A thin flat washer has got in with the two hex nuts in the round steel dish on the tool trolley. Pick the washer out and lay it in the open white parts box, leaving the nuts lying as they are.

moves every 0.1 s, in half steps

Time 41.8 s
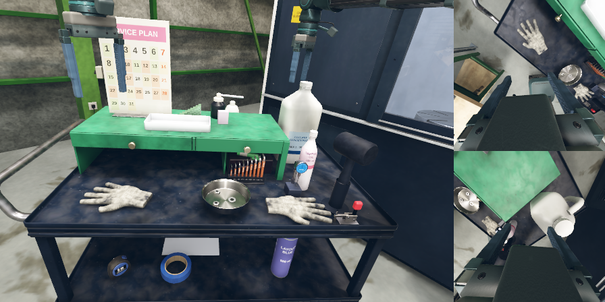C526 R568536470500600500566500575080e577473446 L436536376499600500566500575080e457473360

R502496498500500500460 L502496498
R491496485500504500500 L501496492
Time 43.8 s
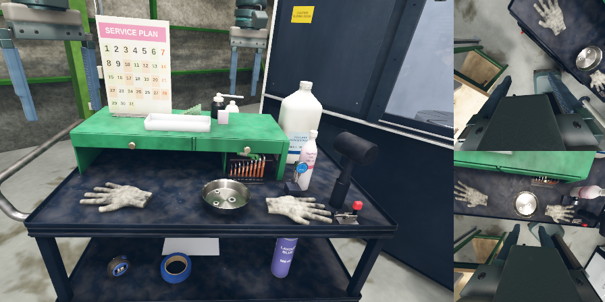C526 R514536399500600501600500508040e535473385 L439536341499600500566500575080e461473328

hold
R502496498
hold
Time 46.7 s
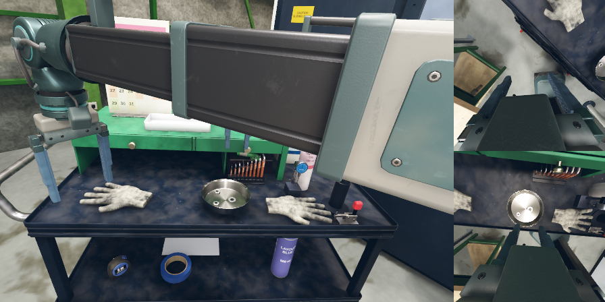C526 R513573399500600500600500507040e534510384 L439573340499600500566500575080e462510327

R502556500e498544502 L502556500e500544500
R502556498e498546500 L502554500e500546500
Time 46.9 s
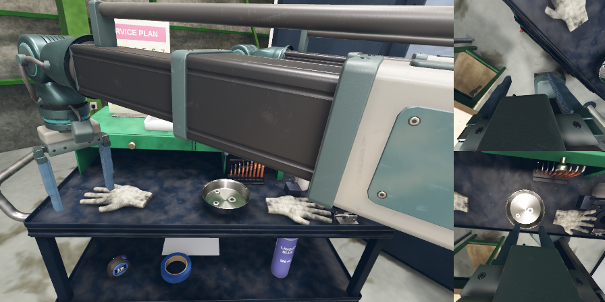C526 R513578399500600500600500507040e534515384 L439578341499600500566500575080e462515328

R502554498e498544500 L502554500e500544500
R502556500e498544500 L502556500e500544500
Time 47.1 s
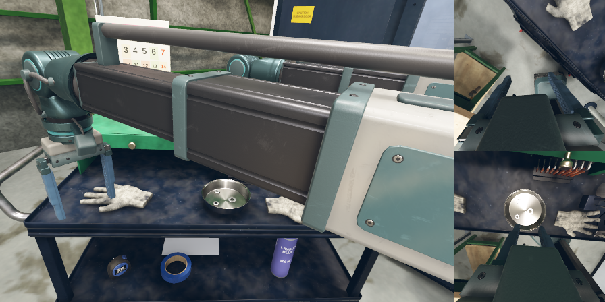C526 R513584399500600500600500507040e534520384 L439584341499600500566500575080e462520328

R502554500e498546502 L502554498e500546500
R502554500e498544502 L502554498e500544500
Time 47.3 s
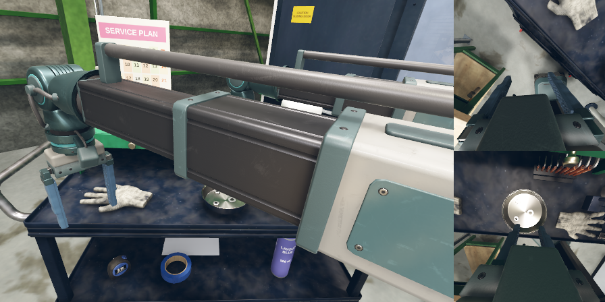C526 R513589399500600500600500507040e534525384 L439589340499600500566500575080e462525328

R502556498e498544500 L502556498e500544500
R502554498e498546500 L502554500e500546500
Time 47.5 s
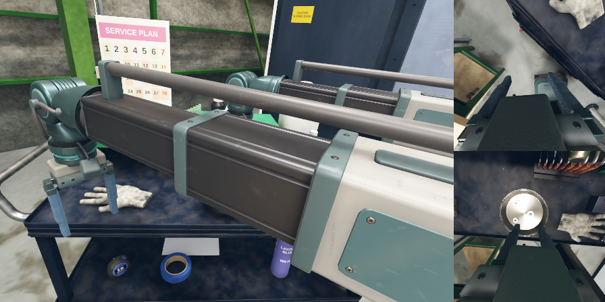C526 R513594399500600500600500507040e534530384 L439594340499600500566500575080e462530328

R502556500e498546502 L502556500e500546500
R502554500e498544502 L502554500e500544500
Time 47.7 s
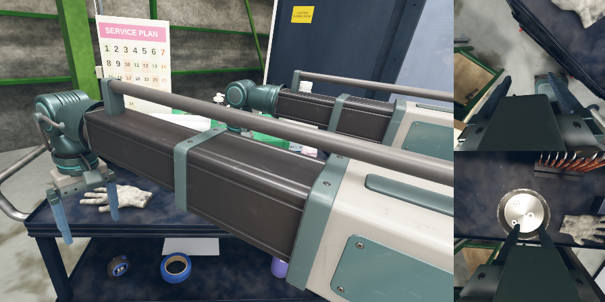C526 R513599399500600500600500507040e534535384 L439599341499600500566500575080e462535328

R502552500e498544502 L502552500e500544500
R502548498e498544500 L502546500e500544500
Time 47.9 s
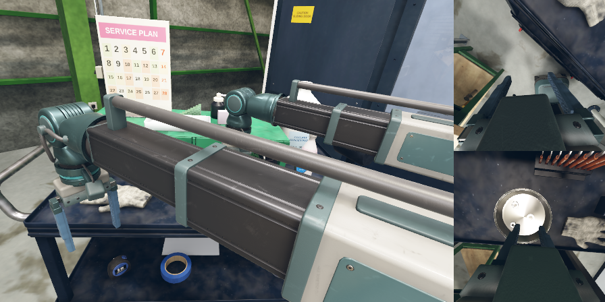C526 R513604399500600500600500507040e534540384 L439604341499600500566500575080e462540328

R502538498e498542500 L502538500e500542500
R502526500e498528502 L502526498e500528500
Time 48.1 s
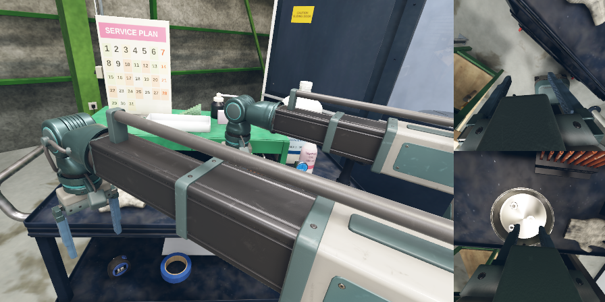C526 R513608398500600500600500507040e534544384 L439608341499600500566500575080e462544328

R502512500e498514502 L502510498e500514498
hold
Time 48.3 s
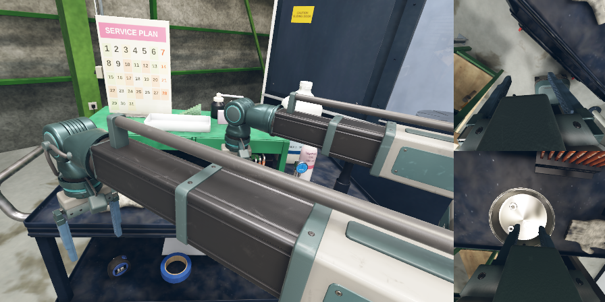C526 R513609399500600500600500507040e534546384 L439609340499600500566500575080e462546328

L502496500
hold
